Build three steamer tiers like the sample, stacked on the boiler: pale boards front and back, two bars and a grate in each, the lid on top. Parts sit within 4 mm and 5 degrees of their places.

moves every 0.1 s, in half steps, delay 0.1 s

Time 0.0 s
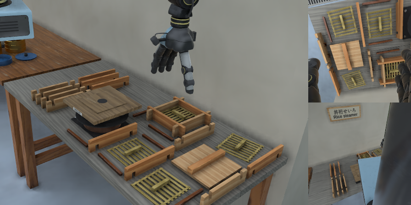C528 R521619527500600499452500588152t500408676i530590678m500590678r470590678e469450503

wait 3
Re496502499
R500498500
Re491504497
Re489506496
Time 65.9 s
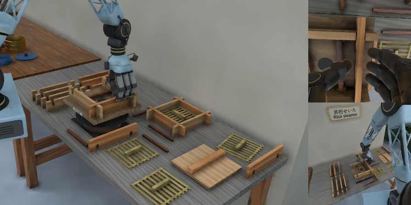C528 R470665585506600494566492425026t500474676i530523679m500523678r470523678e419506537

R477466600
R472486622
R468502637
R468502639
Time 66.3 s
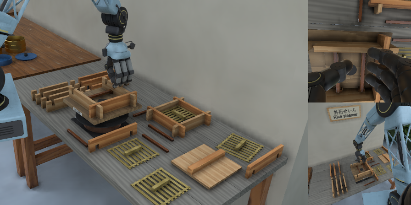C528 R466659606506600494566492425026t500474676i530523679m500523678r470523678e417507542

R468502637500500500500
R468500637e505542576
R470502638e505548576
R471502636501498498500e502550577
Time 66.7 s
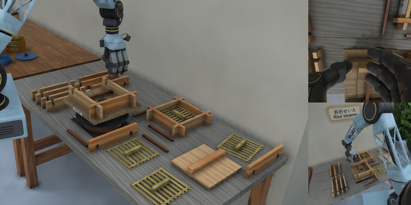C528 R460660635505600493566491425026t500474676i530523679m500523678r470523678e418515558

R468502637e497556580
R466502639501500498500e495560581
R468502637
R469504635501500498500
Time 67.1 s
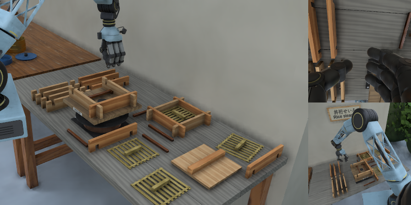C528 R453660663506599492566490426026t500474676i530523679m500523678r470523678e418527575

R469514635
R470530634
R474550620
R478568605e469608587
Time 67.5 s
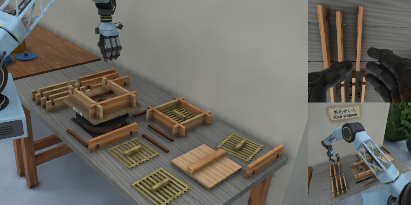C528 R447664691507599491566489426026t500474676i530523679m500523678r470523678e415544593

R480574593501500498500e454610581
R481568583e461608569
R485560573
R489556566
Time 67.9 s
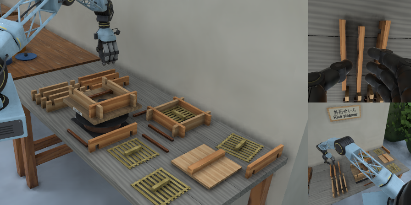C528 R443676708507599491566488426026t500474676i530523679m500523678r470523678e408568610

R489548555
R492538540
R498518523
hold
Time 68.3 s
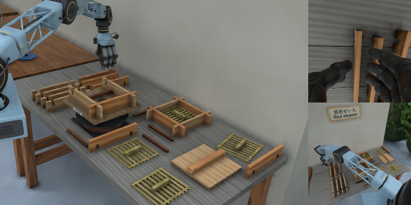C528 R441686720507599491566488426026t500474676i530523679m500523678r470523678e405589617

R502500501
hold
R501500498
R493510491
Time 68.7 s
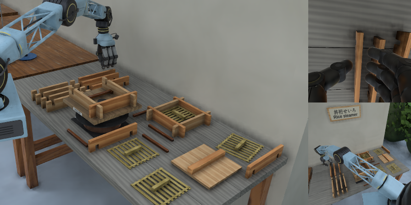C528 R441687720507599491566489426026t500474676i530523679m500523678r470523678e405591618

R480524478
R475536470
R476542472
R485538482
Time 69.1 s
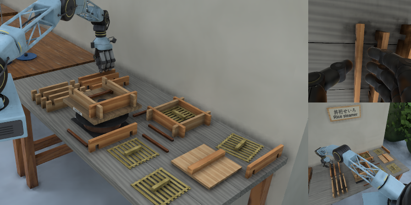C528 R437692716508599492566489426026t500474676i530523679m500523678r470523678e404585617

R493530491
R499516497
R500506500
hold
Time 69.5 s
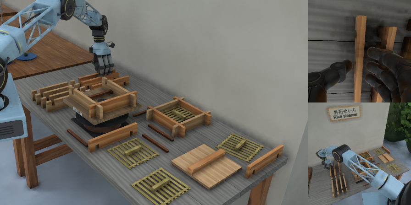C528 R436698714508599492566489426026t500474676i530523679m500523678r470523678e404584617

hold
Ri500498500m500499500r500498500
Rt500504500i500495500m500496500r500495500
Rt500505500i500494500m500495500r500494500
Rt500505500i500494500m500495500r500494500
Rt500505500i500494500m500495500r500494500
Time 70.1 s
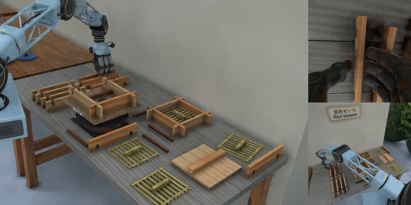C528 R436697714507599492566489426021t500476676i530520679m500520678r470520678e404585617

Rt500505500i500494500m500495500r500494500
Rt500505500i500494499m500495500r500494499
Rt500499500i500499499m500495500r500499499
Rm500495500
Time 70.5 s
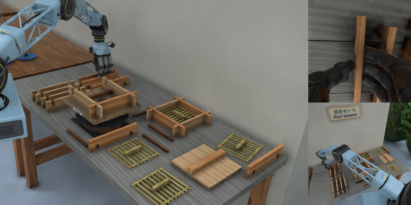C528 R436697714507599492566489426011t500480676i530514679m500515678r470514679e404585617

Rt500505498i500496499m500499499r500497499
Rt500512496i500494498m500497498r500494498
Rt500516494i500492497m500495497r500492497
Rt500515494i500492497r500492497
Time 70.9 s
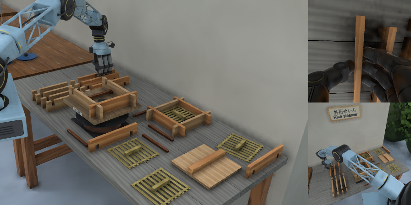C528 R436697714507599492566489426010t500480676i530513678m500514678r470513678e404585617

R500490500
R500476500
R499446491m500494498
R500416481
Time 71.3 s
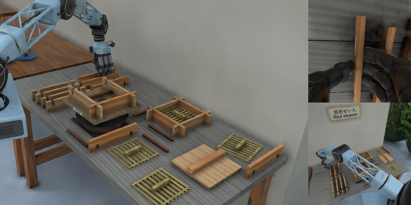C528 R436696715508599492566489426009t500481676i530513678m500513678r470513678e403583617

R504402459e512398460
R506410436e517386447
R509420420e513382439
R508420412e504384436
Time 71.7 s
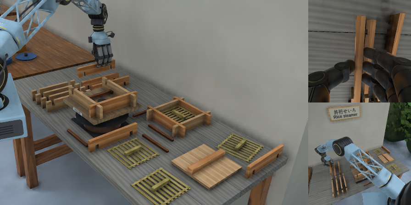C528 R436679707508599492566489426009t500481676i530513678m500513678r470513678e405564609

R510420406e502388429
R510418400e499392423
R511416396e498396416
R511414391e495400411
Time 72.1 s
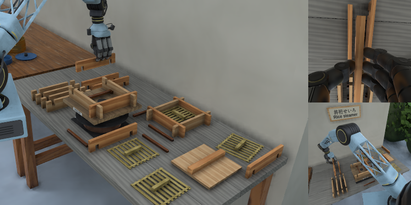C528 R438663688508599493566489426009t500481676i530513678m500513678r470513678e405541595

R512426381e492406408
R514446371497498501500e491414406
R514468363e492424408
R516486359e493436413
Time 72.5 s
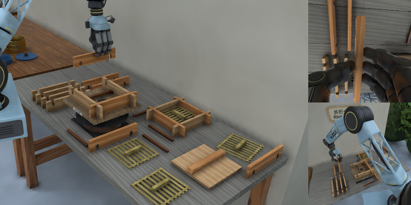C528 R440649664508599493566489426009t500481676i530513678m500513678r470513678e403520575

R516496359e491444416
R516500359e489450418
R516502366e487456423
R514510371e488464432
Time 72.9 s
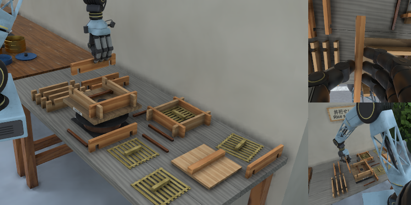C528 R443647636508599493567489426009t500481676i530513678m500513678r470513678e401508557

R511520396e493476453
R507526432e501490479
R502522469e505500498
R501512490498500499500
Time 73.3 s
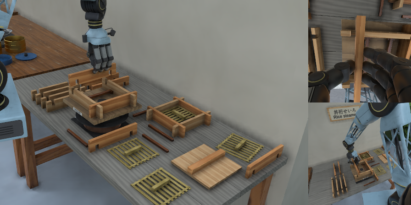C528 R445651615507599493567490426009t500481676i530513678m500513678r470513678e400502547

hold
hold
hold
R494502506
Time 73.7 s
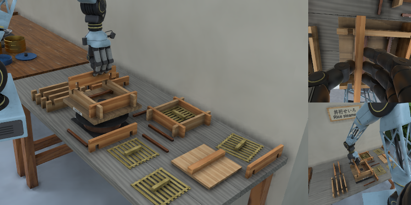C528 R445652613508599492567489426009t500481676i530513678m500513678r470513678e400503547

R487504512501502503500
R485506518
R488506515501500503500
R491508507
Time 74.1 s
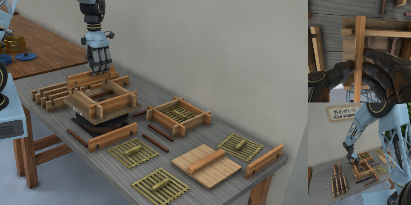C528 R443653616507599492566490426009t500481676i530513678m500513678r470513678e400503548

R495508502
R500512500
R500516500
R501522498
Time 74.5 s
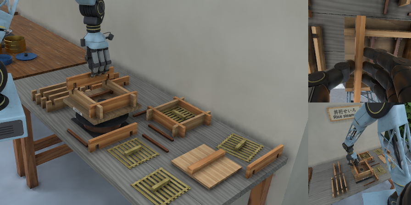C528 R442655617506600493567491426009t500481676i530513678m500513678r470513678e401504550

R499524497
R497522497503500499500
R495518496506500496500
R497514497
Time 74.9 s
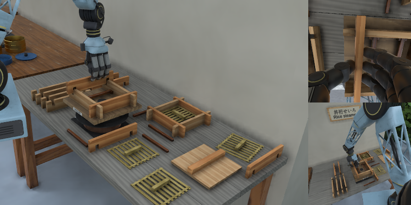C528 R442660616507600494567491426009t500481676i530513678m500513678r470513678e402506552

R499512497503500497500
R504508501t500513496i500491497r500491497
R504502501
hold
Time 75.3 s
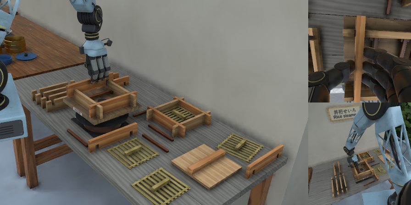C528 R442662616508600496566491426009t500481676i530513678m500513678r470513678e401506553

R502500501497500501500
R502502501497500503500
R503506503496500505500
hold
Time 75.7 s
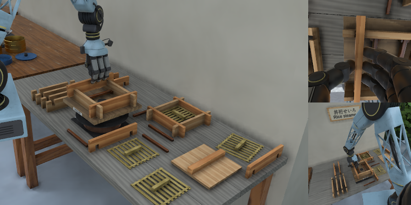C528 R442663616508600495566491426009t500481676i530513678m500513678r470513678e402506553

hold
hold
hold
hold
R501508498
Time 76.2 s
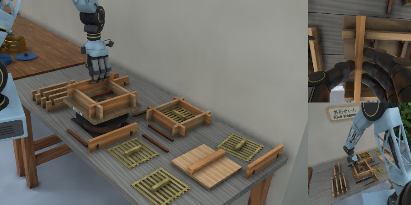C528 R442663617506600494567491426009t500481676i530513678m500513678r470513678e403507554

R501518498498502499500
R501524498
R500524500500500500500
R500518500
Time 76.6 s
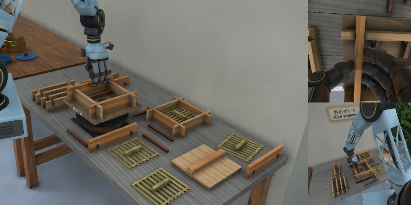C528 R442667617506600493566490425009t500481676i530513678m500513678r470513678e404508557

R500512500
R500506500
hold
hold
Rt500507497i500495498m500497499r500495498
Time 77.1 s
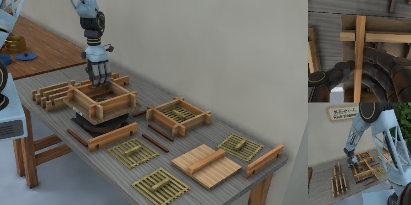C528 R443669617506600493566491426009t500481676i530513678m500513678r470513678e405510558

Rt500499500i500499500m500499500r500499500
Ri500501500m500501500r500501500
hold
Rt500499500i500501500m500502500r500501500
Ri500501500r500501500
Rt500495500i500506500m500505500r500506500
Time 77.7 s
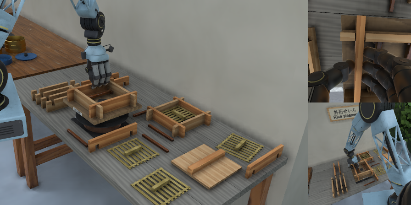C528 R442669617506600493566491426012t500479677i530514679m500515678r470515678e405510558

Rt500492499i500511499m500509499r500510499
Rt500494500m500508500r500509500
Rt500497499i500506500m500506500
Rr500502500
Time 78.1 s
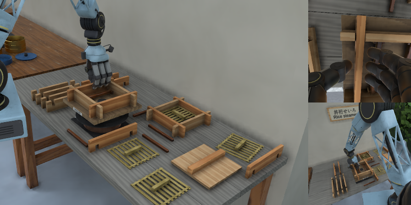C528 R442669617506600493566491426025t500473676i530523678m500522678r470522678e405510558

Rt500501500
R501492498
R501480498
R510454482
R527426459
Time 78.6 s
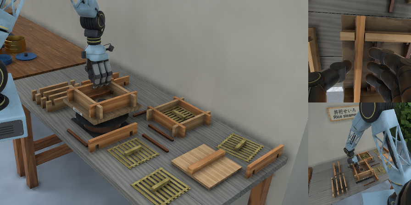C528 R443668616506600493566491426028t500473676i530525678m500524678r470524678e405509557

R551420429501500503500
R568444403503500503500
R579474390503500503500
R582492383501500503500e525488437
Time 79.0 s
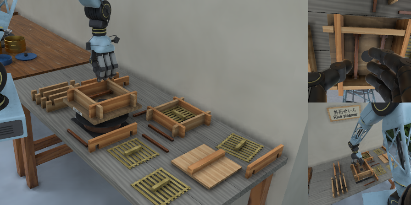C528 R449655606506600494566492426028t500473676i530525678m500524678r470524678e402501542

R582508383501500503500
R582532381501500503500
R580560382501500503500
R580588382501502503500
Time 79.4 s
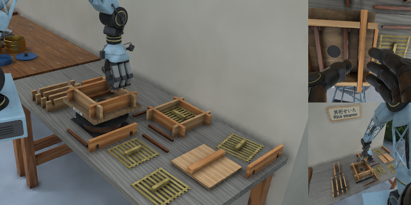C528 R468656580503600496567495426028t500473676i530525678m500524678r470524678e409500531

R582604383503502503500
R580610386
R567608401502500501500
R549604426
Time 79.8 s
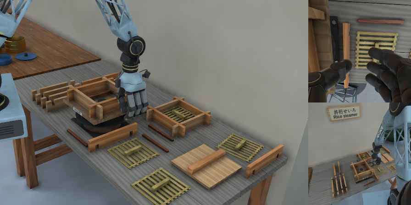C528 R484675556500600498566499425028t500473676i530525678m500525678r470524678e430509528

R528586457501500498500
R510556482
R501526498
R499508502
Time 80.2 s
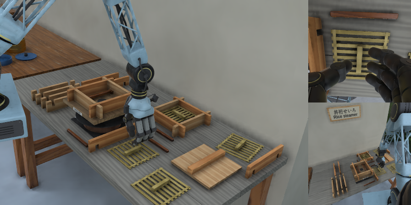C528 R491693545499600499567500425028t500473676i530525678m500525678r470524678e446520526

hold
hold
hold
R493516495
R487532489
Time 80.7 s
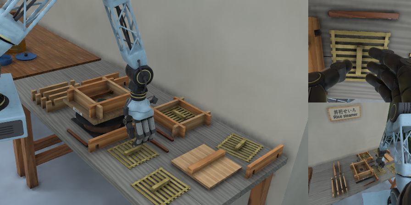C528 R491694545500600499566499425028t500473676i530525678m500525678r470524678e446520527

R485544488
R489546490
R494538494
R497528497
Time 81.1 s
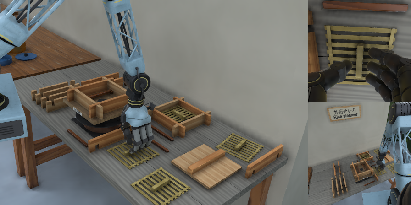C528 R489701544500600499567499425028t500473676i530525678m500525678r470524678e451525529

R500512500
hold
Rt500499500
hold
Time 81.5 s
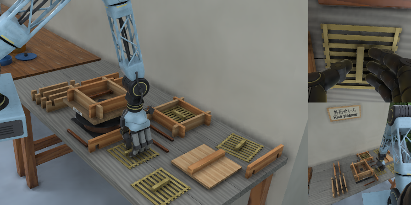C528 R488705543500600499567500425027t500474676i530525678m500525678r470524678e453527529

Rt500501500i500498500m500498500r500499500
Rt500504500i500495500m500495500r500495500
R500504500
Rt500505500i500495500m500495500r500495500
Rt500505500i500495500m500495500r500495500
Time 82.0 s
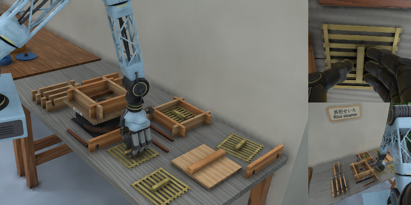C528 R488705543500600499567500425021t500476676i530521678m500520678r470520678e453527529

Ri500495500m500495500r500495500
Rt500505500i500495500m500495500r500495500
Rt500505500i500494500m500500499r500500499
Rt500505500i500499500m500501500r500501500
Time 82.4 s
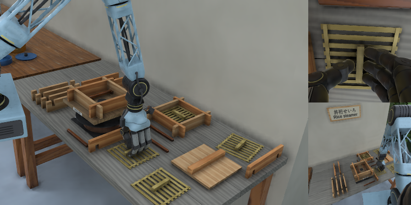C528 R488705543500600500567500425014t500479676i530516678m500516678r470516678e453527529

Rt500505500
Rt500501500i500498499
Rt500504498i500495498m500497499r500497499
Rt500509496i500491497m500494498r500495498
Rt500513494i500490496m500493497r500493497
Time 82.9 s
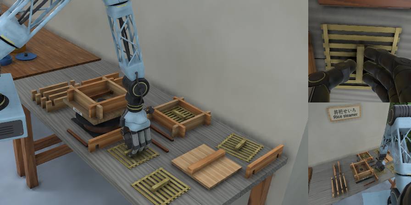C528 R488705543500600499566500425012t500482676i530516678m500517678r470517678e453527529

R500502500t500512495i500491497r500494498
R500492500
R500474500e486482485
R502442501e464460475
R503414499e443442469
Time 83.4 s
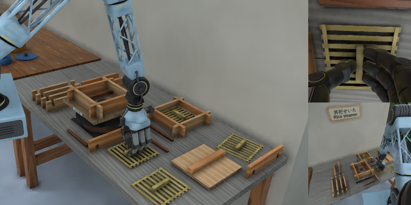C528 R488703543500600499566499425009t500483675i530514678m500515677r470516677e452526528

R502398501e428434468
R499394502e425436467
R498394506e423440471
R493394514
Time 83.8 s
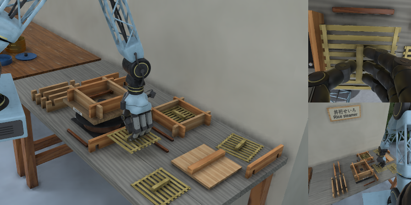C528 R488684543501600499567499425009t500483675i530514678m500515677r470516677e438513522

R478396539
R461398569
R445412595
R436432609
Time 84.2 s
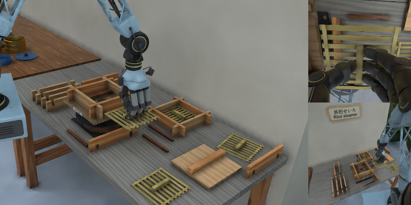C528 R486665548501600499566499425009t500483675i530514678m500515677r470516677e420502519

R432464614
R432486616502498501500
R433500616
R434502615
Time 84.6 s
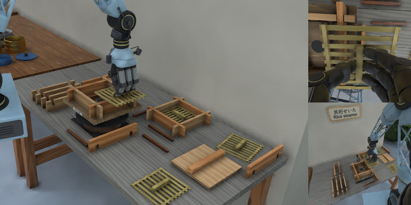C528 R473653570501600499566498425009t500483675i530514678m500515677r470516677e409499526

R437510607e501512545
R443518595e507516545
R462524565
R478524537
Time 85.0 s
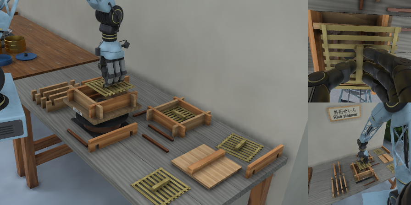C528 R460655593501600499567498426009t500483675i530514678m500515677r470516677e409501535

R491516514
hold
hold
hold
